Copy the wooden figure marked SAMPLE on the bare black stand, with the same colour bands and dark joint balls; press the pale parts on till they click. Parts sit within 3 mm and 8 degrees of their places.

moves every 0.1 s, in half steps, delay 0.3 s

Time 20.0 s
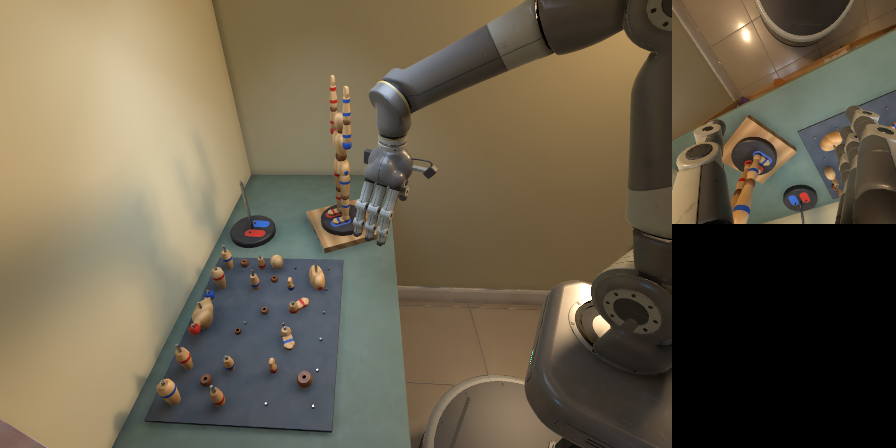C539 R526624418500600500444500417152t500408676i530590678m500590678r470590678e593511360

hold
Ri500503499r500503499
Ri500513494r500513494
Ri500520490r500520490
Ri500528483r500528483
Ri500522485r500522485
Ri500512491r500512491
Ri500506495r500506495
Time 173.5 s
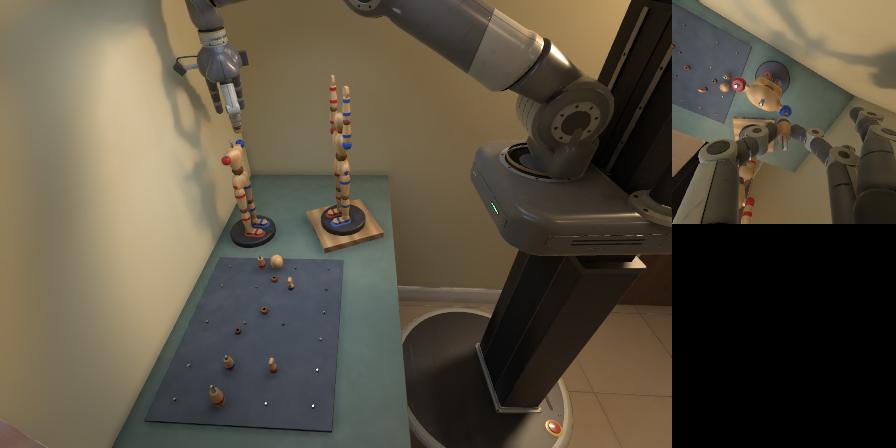C539 R430581469501600504464496593014t500480675i530595676m500518678r470595676e514506415

hold
hold
R502506498
R504512498502500500500
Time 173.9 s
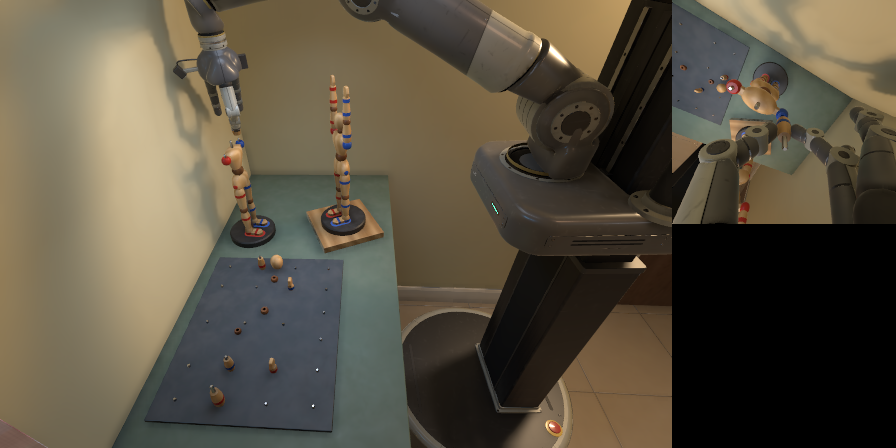C539 R430583469501600505465496593014t500480675i530595676m500518678r470595676e514506415

R502512498
R500512500
R500512500
R500512500
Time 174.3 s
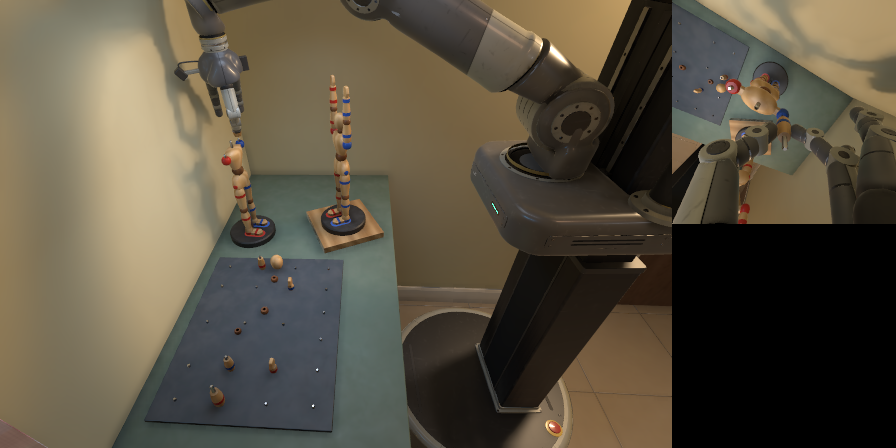C539 R430584469501600505465495593014t500480675i530595676m500518678r470595676e514506414

hold
R500502500
hold
hold
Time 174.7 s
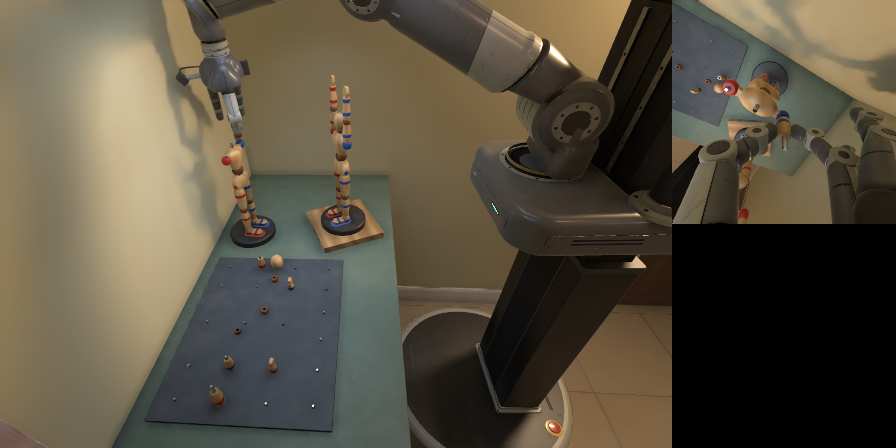C539 R430587469501600505465495593014t500480675i530595676m500518678r470595676e513506414

R500504500
R500510500
R500512500
R500514500
R500520500
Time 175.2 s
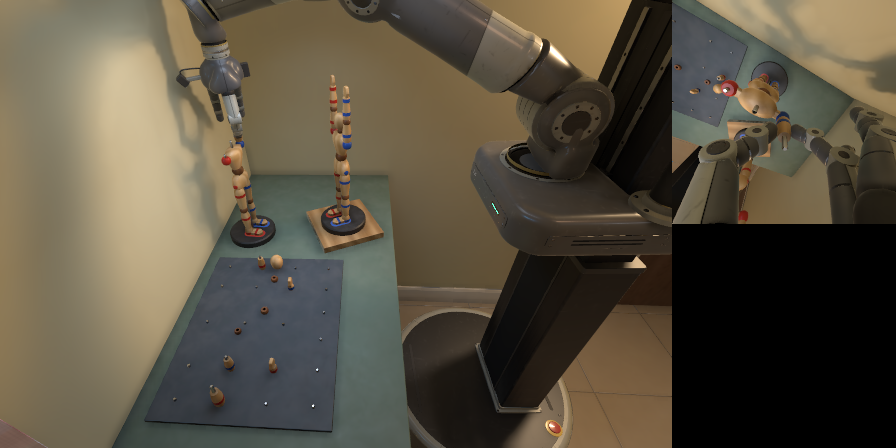C539 R430587469501600505465495593014t500480675i530595676m500518678r470595676e513506414

R500522500
R500522500
R500520500t500519492m500467484
R500508500t500518493m500470486
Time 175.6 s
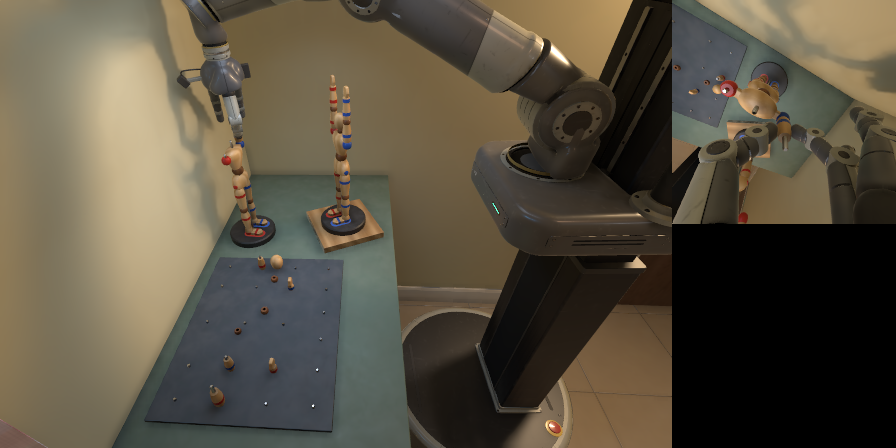C539 R430588469500600506465495593014t500481675i530595676m500518678r470595676e513506414

R500496500t500517493m500471487
R500494500t500516493m500472487
R500496500t500516494m500474488
Rt500515494m500475489
hold
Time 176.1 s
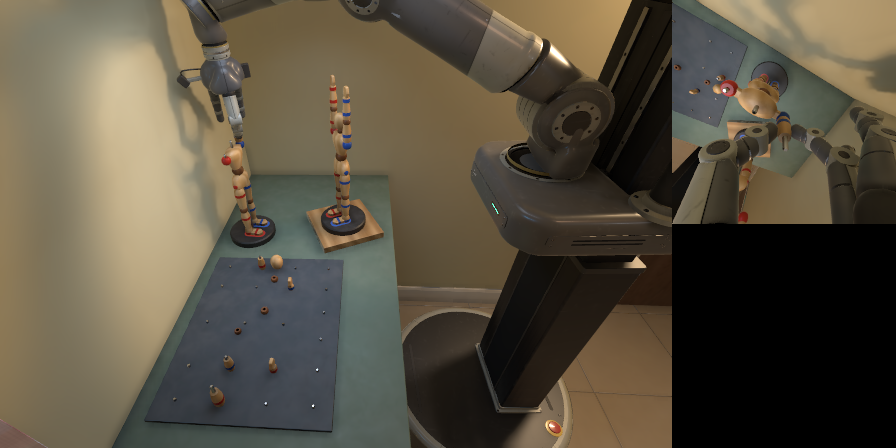C539 R430587469501600505465495593014t500480675i530595676m500518678r470595676e513506414

Rt500511496m500482493
Rt500504499m500494498
Rt500499500m500501500
Rt500498500m500502500
Rt500497500m500503500
Rt500497499m500503499
hold
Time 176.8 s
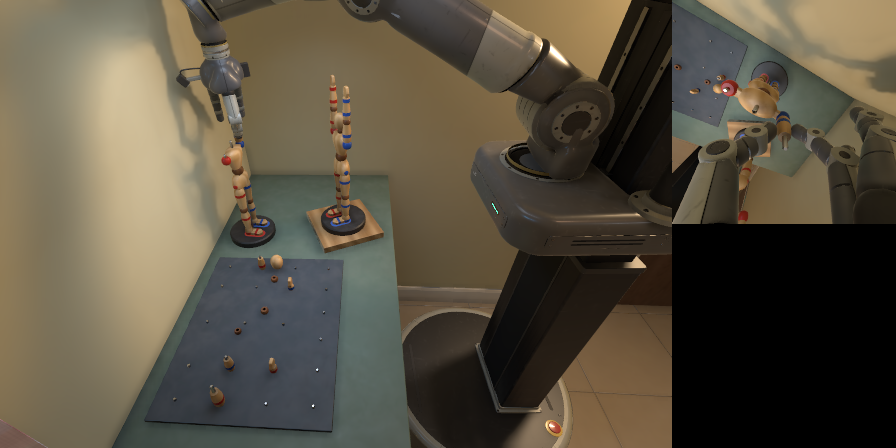C539 R430587469501600505465495593018t500478676i530595676m500520678r470595676e513506414

Rt500498500i500512494m500502500r500512494
R502500500i500520489m500502500r500518490
R504492502i500520488r500518489
R510484503i500516489r500515490
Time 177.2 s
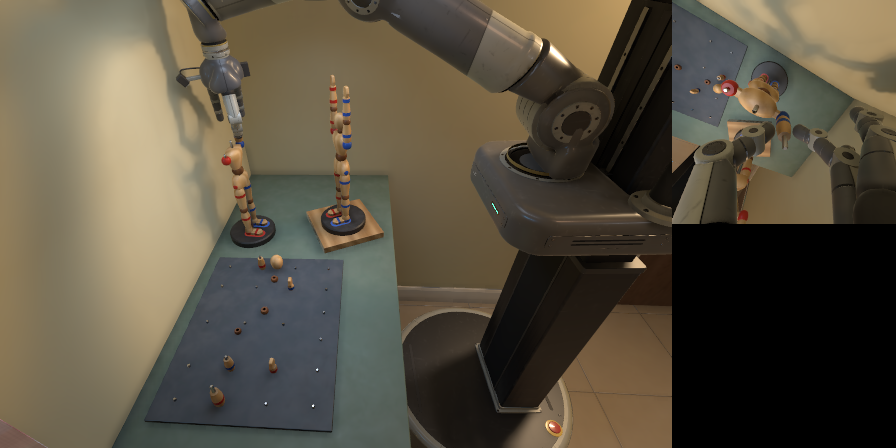C539 R430587469501600505465495593024t500475675i530597675m500523678r470597675e513506414

R529480510t500499500i500512491r500513490e513478491
R545478515r500509492e523464488
R559480518i500504496e531452488
R565486513t500496500m500503500r500505496
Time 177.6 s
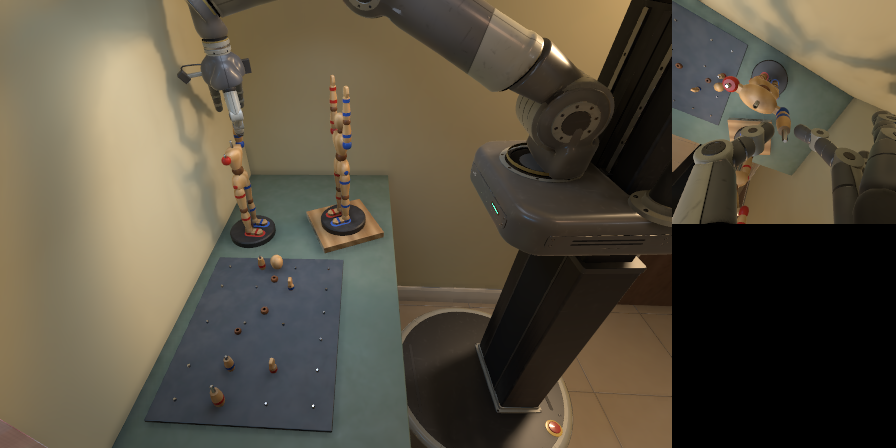C539 R433584470501600505465495593026t500475675i530620661m500524678r470620661e515503413

R553490482i500502498r500505496
R532488446i500503497m500503500
R509488409500500498500i500503497
R494488384498500498500i500505496
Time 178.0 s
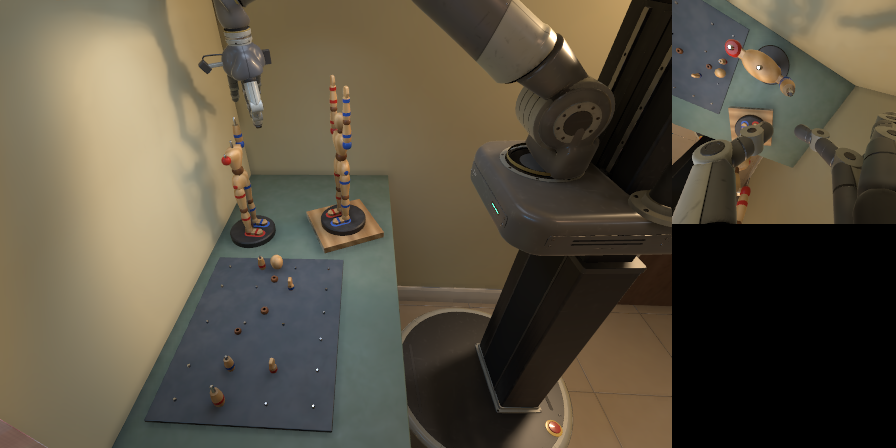C539 R446581471500600505465495593031t500472676i530620661m500526678r470622660e523492409

R485490371i500505496
R484488369
R484488369
R484490369
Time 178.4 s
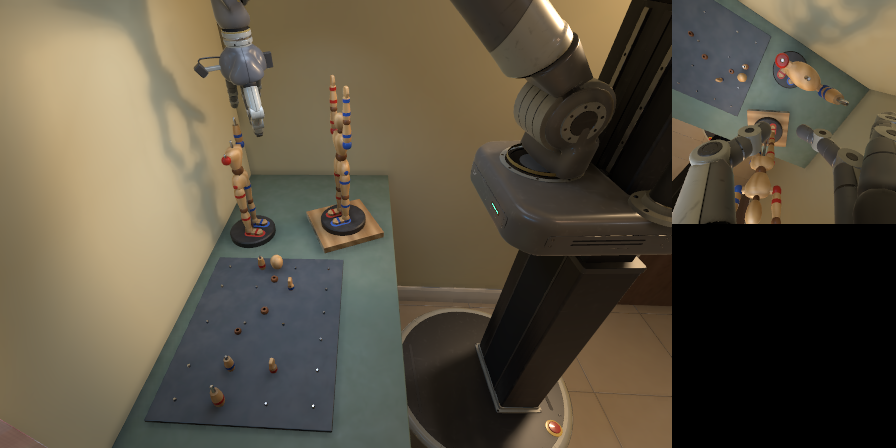C539 R446578448500600504465496593033t500470676i530622659m500527678r470624657e529485397

R484492369498500500500
R487496373
R487512379496498500500
R488532385
